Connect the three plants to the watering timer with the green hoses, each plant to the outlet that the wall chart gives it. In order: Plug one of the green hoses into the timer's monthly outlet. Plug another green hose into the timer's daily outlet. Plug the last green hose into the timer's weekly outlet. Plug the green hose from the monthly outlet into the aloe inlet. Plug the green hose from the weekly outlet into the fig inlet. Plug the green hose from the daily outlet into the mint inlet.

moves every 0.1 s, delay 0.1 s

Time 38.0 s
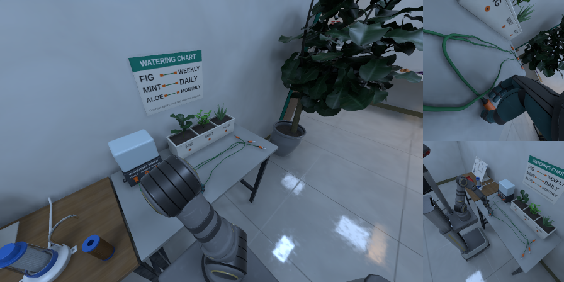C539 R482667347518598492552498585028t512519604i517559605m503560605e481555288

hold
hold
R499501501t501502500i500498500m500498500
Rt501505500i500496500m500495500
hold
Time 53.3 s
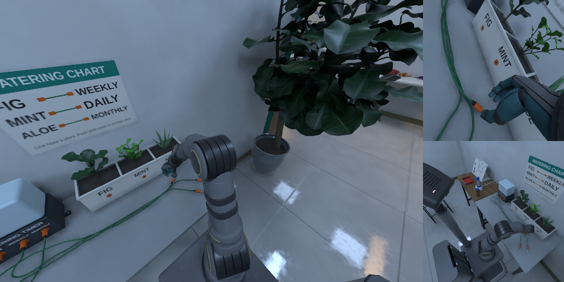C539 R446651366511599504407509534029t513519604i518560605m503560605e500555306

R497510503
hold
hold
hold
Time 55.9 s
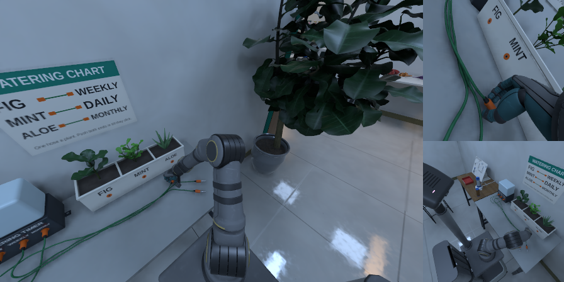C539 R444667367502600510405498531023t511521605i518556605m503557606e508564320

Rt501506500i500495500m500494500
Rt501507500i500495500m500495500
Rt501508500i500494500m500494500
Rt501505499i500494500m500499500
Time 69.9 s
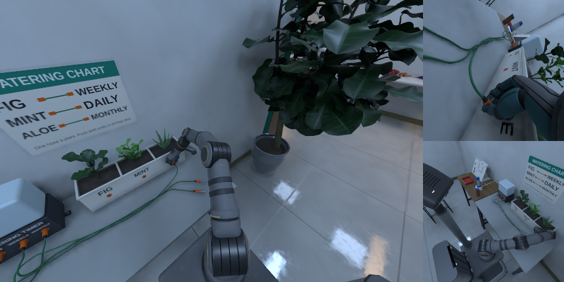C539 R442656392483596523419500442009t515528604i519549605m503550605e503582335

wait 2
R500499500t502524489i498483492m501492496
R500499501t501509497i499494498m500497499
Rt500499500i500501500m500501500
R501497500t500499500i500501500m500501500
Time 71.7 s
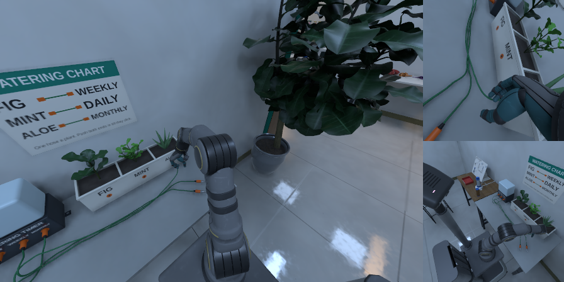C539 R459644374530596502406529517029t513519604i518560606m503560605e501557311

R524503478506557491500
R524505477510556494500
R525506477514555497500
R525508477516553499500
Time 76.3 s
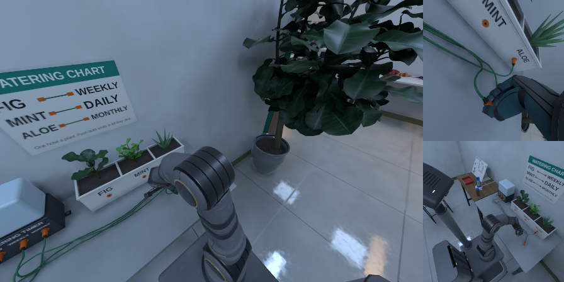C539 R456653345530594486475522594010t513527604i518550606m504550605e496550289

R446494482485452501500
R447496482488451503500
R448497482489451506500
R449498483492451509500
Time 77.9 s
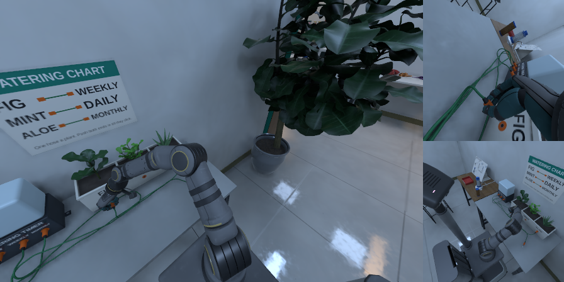C539 R387655327483596521424500435010t513527604i517550606m503550605e483573322

hold
Rt499509497i500493497m500497499
hold
hold
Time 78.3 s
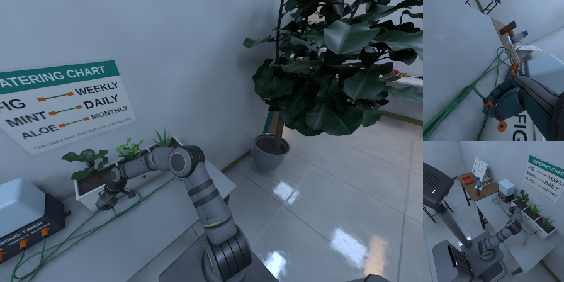C539 R385656328482596521424500435010t513527604i518550606m503550606e481576323

Rt500510497
hold
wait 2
R499499502500501500500
R499499504500502500500
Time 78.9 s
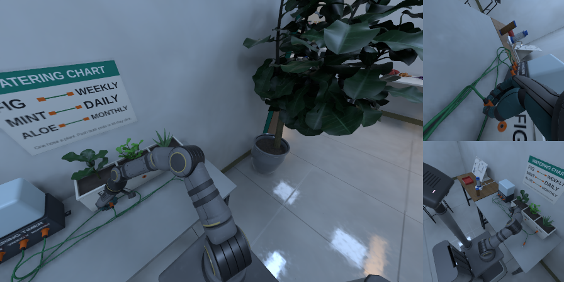C539 R385656328482596521424500435010t512527604i518549605m503550606e481576323

R498499506500503500500
R497499506
R496499506
R497500505
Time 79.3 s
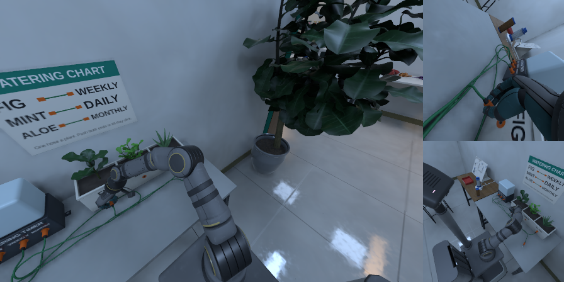C539 R384656330482596522422500437010t512527604i518549605m503550606e480576323

R497500505
R497500505t502510497i499494498
R496499505
R496499506
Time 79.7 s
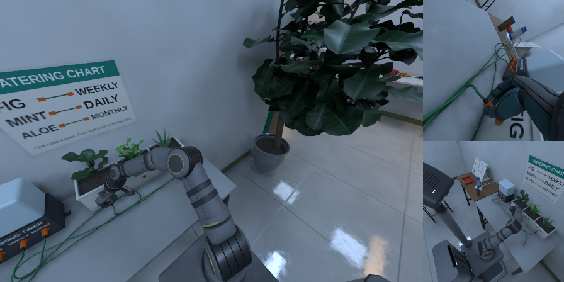C539 R383656331482596522422500437010t513527604i518549605m503550606e479578323

R496498506
hold
hold
hold
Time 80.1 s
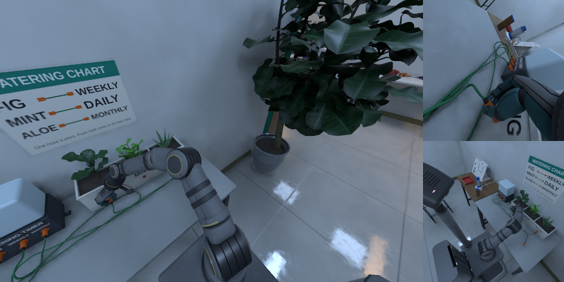C539 R382656333482596522422500437010t513527604i517550605m503550606e478579324

Rt501512496i500492497m500495497
R499500502t502519493i500487495m501493496
R498500503t503526489i499483493m501490496
R497499505t502524490m501491496
R496499507t503527488i499482492m500490496
R494498510t503530486i501479491m500489495
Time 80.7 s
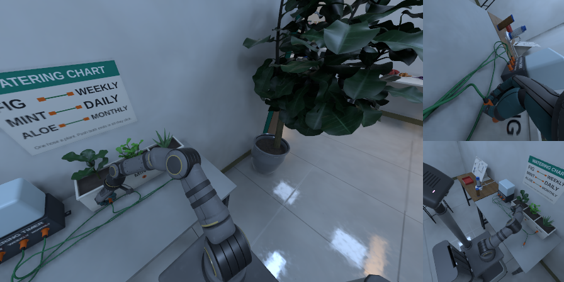C539 R381656333482596522422500437009t513528604i516549605m504549605e478580324

R493499511t504531484i502479490m500489494
R492499512
R491499514t502531484i501479490
R490499514
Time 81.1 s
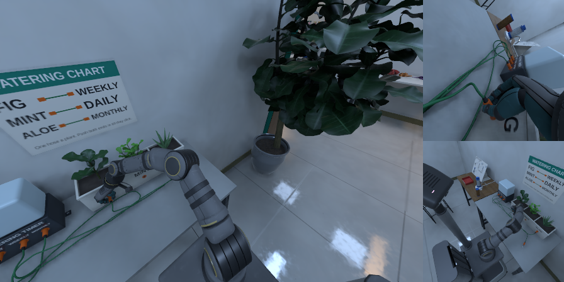C539 R379656335483596521423500437008t515528604i516549605m503549605e476582324

R492499512
R495500509
hold
hold
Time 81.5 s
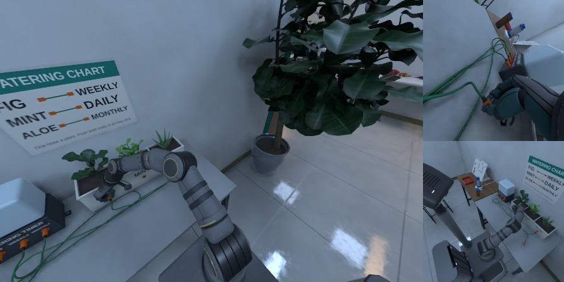C539 R377656337483596521423500437008t516528604i518549605m503548604e474584324

R501500502
R503499498t498531484m501491496
R504500498
hold
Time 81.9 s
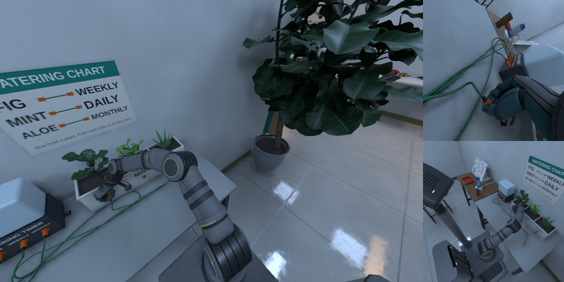C539 R378656337482596521423500437008t516528604i518549605m503549604e475583324

R502500499t499524489i498483492m500492497
Rt499523490m500492497
Rt500526488i500481491m500491496
hold
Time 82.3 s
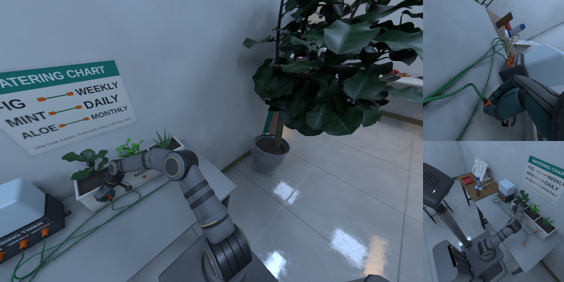C539 R379656336482596522422500437008t512528604i513549605m504549605e476582324

Rt501517494i503487495m500495498
R500499501t500503499i499497499m500499500
R500499501t500499500i498501500m500501500
R500498501t499499500i498502500m500502500
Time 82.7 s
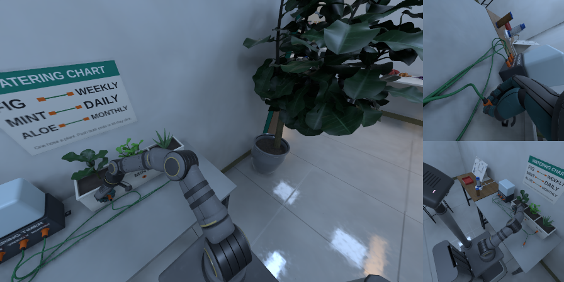C539 R379656336482596522422500437010t512527604i516549605m504549605e476582324

R501495500t499499500i498502500m500502500
R503490498t500498500i498502500m500503500
R508483494t500494500i499507500m500507500
R516477492500501499500t501493500i501508500m500508500
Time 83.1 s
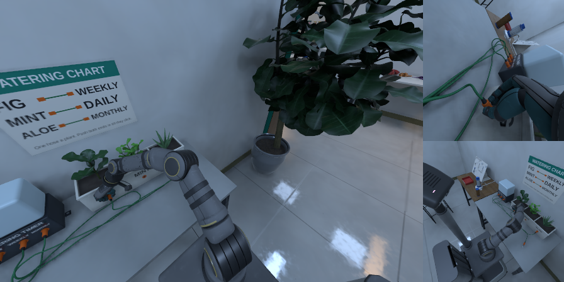C539 R379654336482596522422500437014t512525604i513552605m504552605e476581324

R525475492498506497500
R534477496496515491500i503504500
R542482502494525485500t500499500
R548487508492535480500i503500500
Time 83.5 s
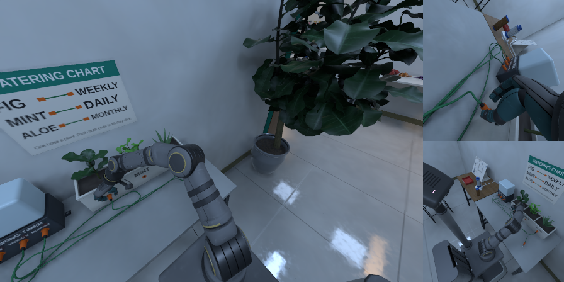C539 R386647334487597521418502442028t513519604i515559605m504559605e482572320

R551492513492541479500i502500500
R554495517494545480500
R555497520497547483500
R556499522499548485500
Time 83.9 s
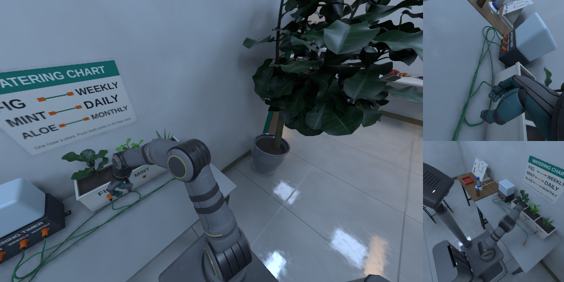C539 R404644337517598512404519481029t513518604i518560606m504560605e486561309

R557500523501548488500
R558502525503547490500
R560503526506547492500
R561504527508546494500
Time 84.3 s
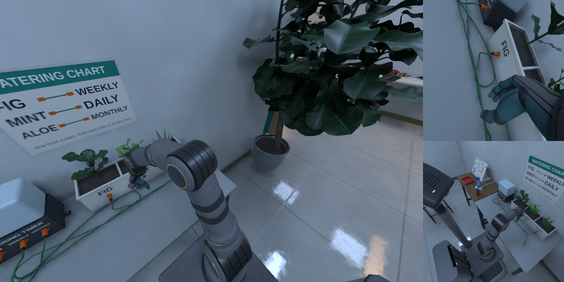C539 R424644344534594496412533535029t513518604i518560606m504560605e489555300

R561504527510545496500
R562505527512543498500
R563507528514541500500
R563509528515539502500
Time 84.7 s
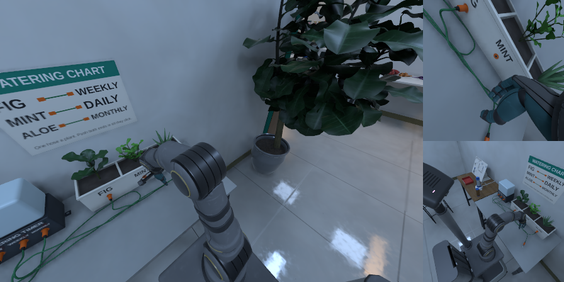C539 R444645353534593487445531577029t513518604i518560606m504560605e493552294

R561510527516537503500
R557511526516533504500
R551512523515528504500
R544513520513523504500
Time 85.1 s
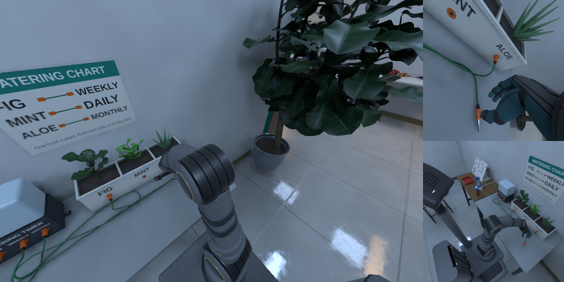C539 R465648362525596491484514598029t513518604i518560606m504560605e496550291

R535514516511517503500
R524516512508512502500
R515514508505507501500
R507509504
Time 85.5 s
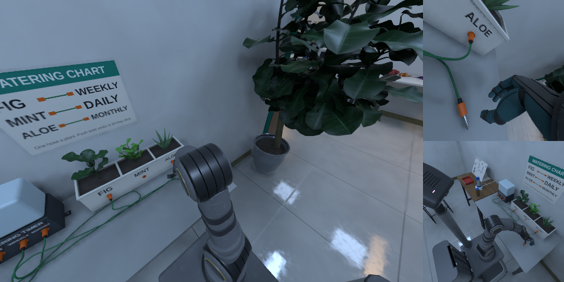C539 R478653368520598498507500600029t513518604i518560606m504560605e495551293

hold
hold
hold
R494498497500504500500
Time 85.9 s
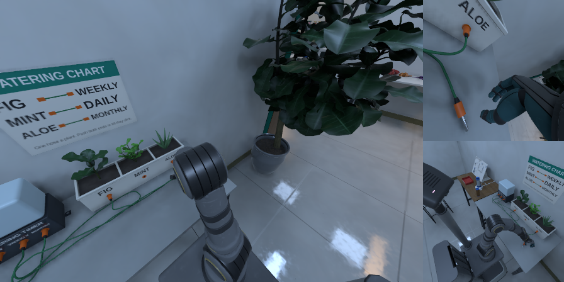C539 R480655369519598500509498600029t513518604i518560606m504560605e494552294

R488496494500509501500
R484496491499517501500
R485497492499523501500
R488499493499526500500
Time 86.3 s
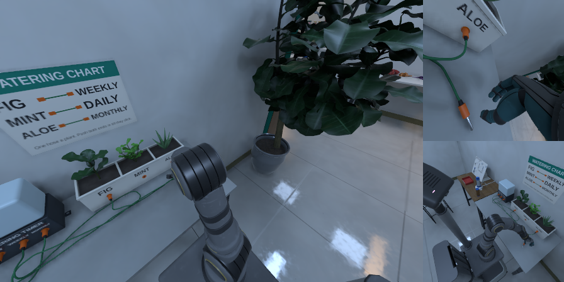C539 R477654367518598498518498598029t513518604i518560606m504560605e493552294

R490501494500525499500
R493503496500521499500
R495504498501516499500
R498503499
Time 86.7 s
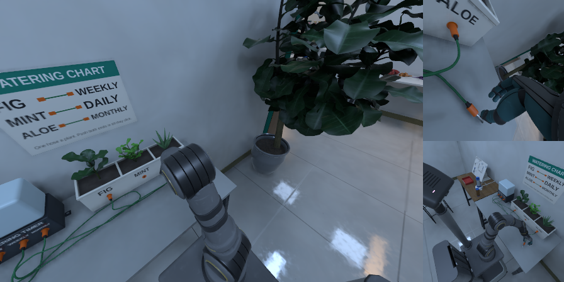C539 R473655364517598493546499589029t513518604i518560606m504560605e487554296

hold
R500501500500501500500
hold
hold
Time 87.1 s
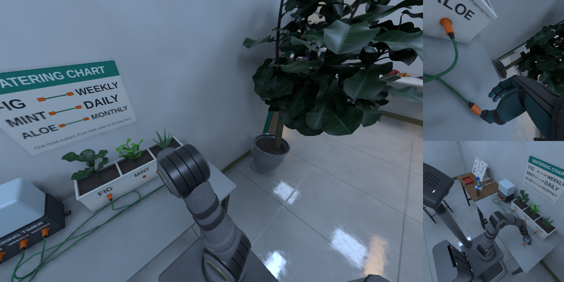C539 R472655364517598492553498585029t513518604i518560606m504560605e485556297

R501511501500499500500
R500523501500498500500e491508511
R500529501500497500500
R500527501
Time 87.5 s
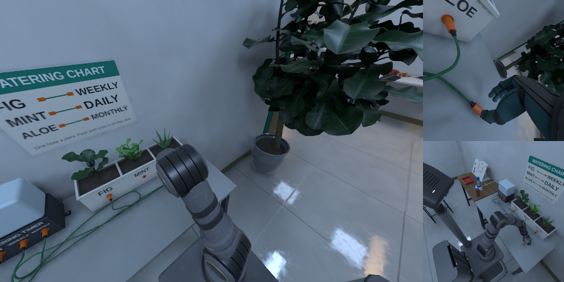C539 R472659364517598492552498585029t513518604i518560606m504560605e484557298

R500519501500498500500
R500512500
R500506500
hold
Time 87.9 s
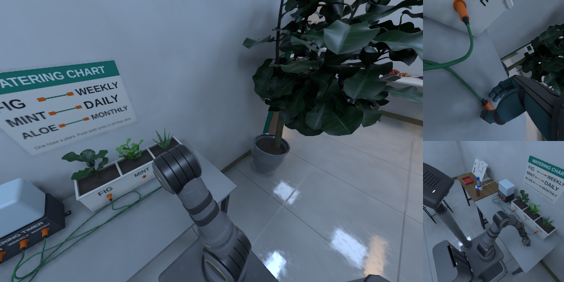C539 R472666364518598492550498586029t513518604i518560606m504560605e480560302

hold
R500501501t500503500i500497500m500497500
Rt500505500i500494500m500495500
hold
Rt500505500i500493500m500495500
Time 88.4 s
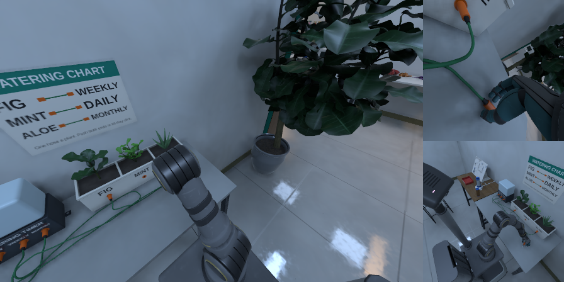C539 R472667364518598493550497586025t512520604i518559606m504557605e480560302

Rt500504500i500493499m500495500
Rt500504500i500492499m500495500
Rt500504500i500492499m500495500
Rt500501500m500499500
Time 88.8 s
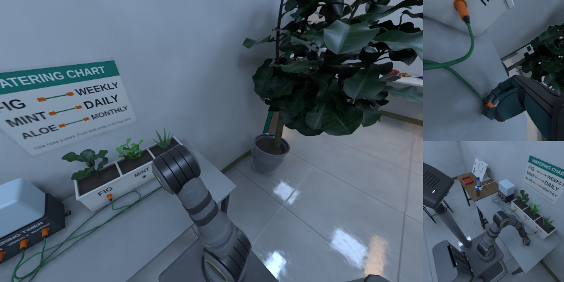C539 R472667364518598493550497586016t513525605i518554606m504552605e480560302

Ri500498500
R500500500t500506498i500497499m500498499
R499495499t501512496i500494497m500496498
R498488499t501515495i500491496m500495497
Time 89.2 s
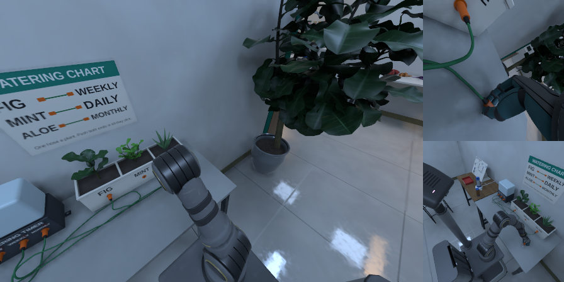C539 R472667364518598493550497586013t513526605i518550606m504551606e480560302

R493478498497497500500t501513496m500495498
R487472496494493500500m500495498
R479472494487484500500
R474476493481475499500t501509498i499495499m500496499
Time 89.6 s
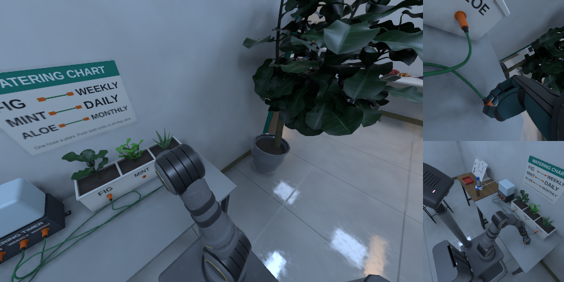C539 R470661363518598491548500588010t513527604i518549605m504550605e483557299

R471482493475465499500
R469486493473458500500t501510497i499494498
R469489493474453502500
R470491493476450504500t500511496i500492497
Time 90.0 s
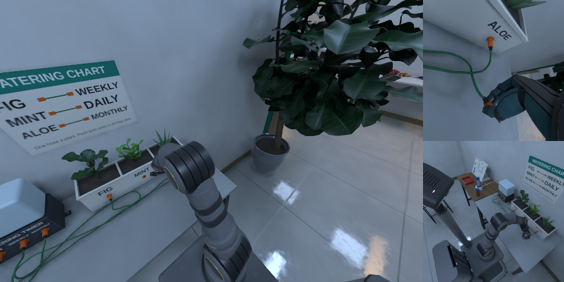C539 R461654360526593474514523596010t514527604i518550606m503550605e488555299

R471494493479448506500t500512496i500491497m500496498
R472495492482447508500t500513496
R472496492485447510500
R472497492488447512500
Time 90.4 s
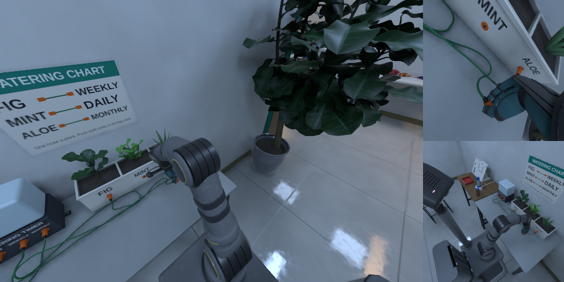C539 R452651358537587469465545582010t514527604i518550605m503550605e491556304

R472498492491447514500
R473499492494447517500
R474500492498447519500
R474501493501448521500
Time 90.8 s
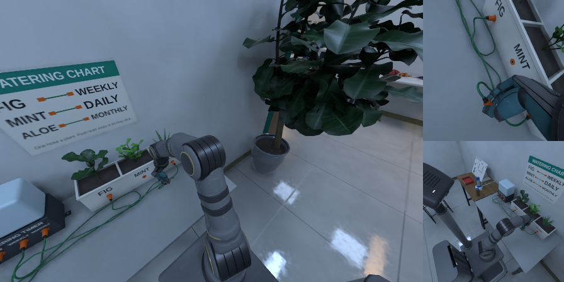C539 R441650355540590484415543531010t513527604i518550605m503550605e495558309

R474502494505449523500e521514526
R473503495507451524500e523518529
R474504497509456524500
R475506498510461523500
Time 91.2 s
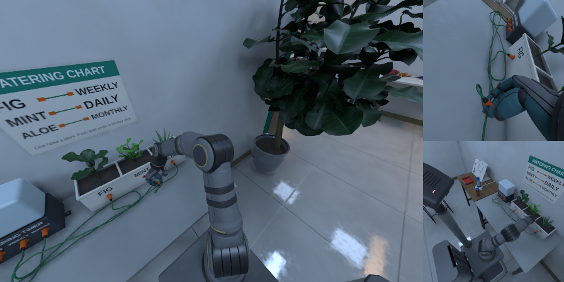C539 R432651353518598507405520476010t513527604i518550605m503550605e501562317

R475508501510469521500
R476510504509475518500
R479511506506485511500
R484511508503492506500
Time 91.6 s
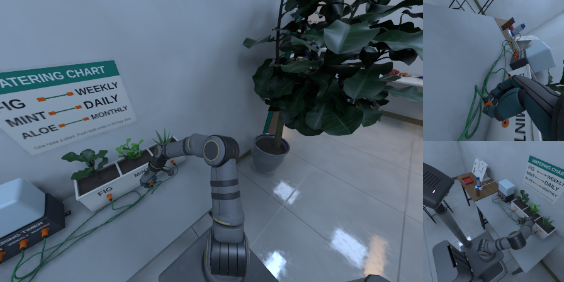C539 R422653353488597520420502440010t513527604i518550605m503550605e506570327

R490507506
Rt499508498i499494498m500497499
hold
R500500500
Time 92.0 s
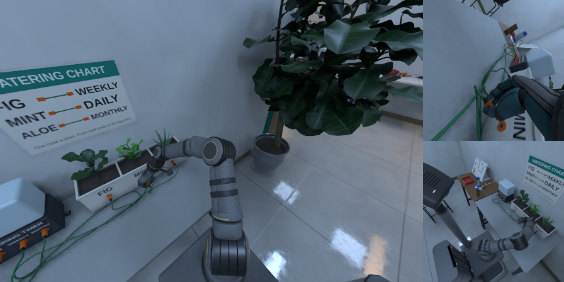C539 R417656355482596521424500435010t513527604i518550605m503550605e505575330

Rt500509497
Rt501510497i500493498m500496499
R499500502500501500500
R499500505
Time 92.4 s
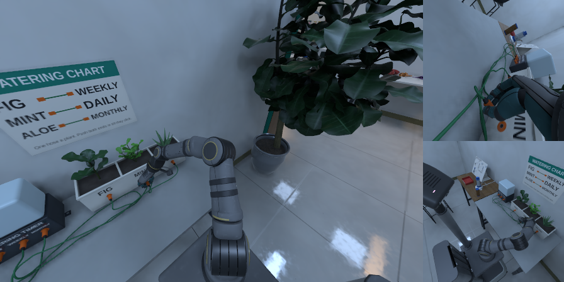C539 R417656356482596521424500435011t512527604i518550605m503550605e505575331

R498501506
R497501506500501500500
R496500505
R496500505
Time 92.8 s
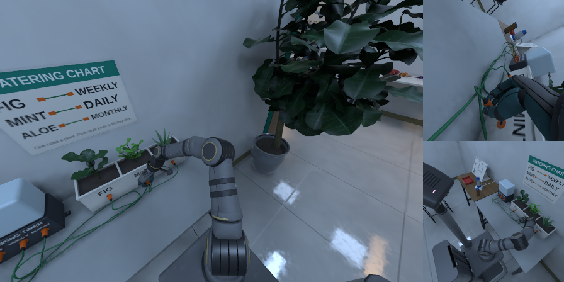C539 R417656357482596521424500435010t513527604i518549605m503550606e504576331

R496500505
R496499505
R496498505
R496498505
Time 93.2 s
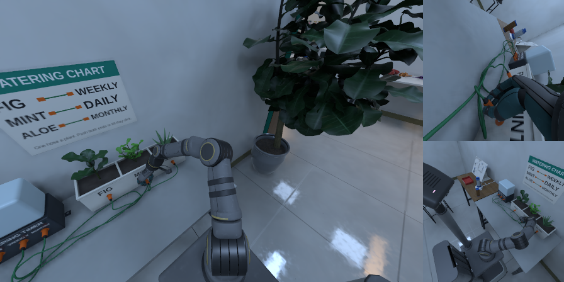C539 R415657359482596522423500436010t513527604i518549605m503550606e503577332

R496498505
hold
hold
hold
